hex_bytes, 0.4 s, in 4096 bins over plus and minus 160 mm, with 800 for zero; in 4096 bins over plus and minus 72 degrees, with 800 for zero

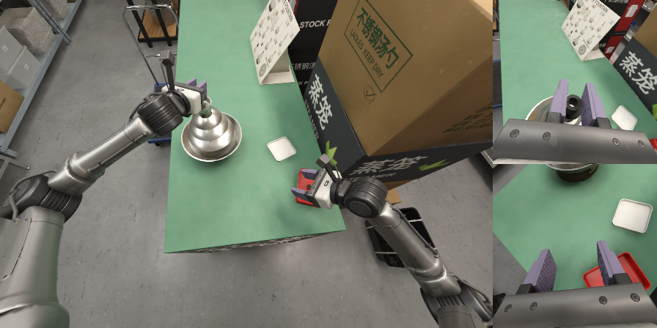R 170 539 192, -64 64 43, 55 -1 83, 60. L -141 395 439, 32 33 89, 94 0 -34, 22. Base. Camera 716, 0 90 43, 100 0 0

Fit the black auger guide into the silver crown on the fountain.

8008008008008008005CE7957FB81E800800800FF9800800800
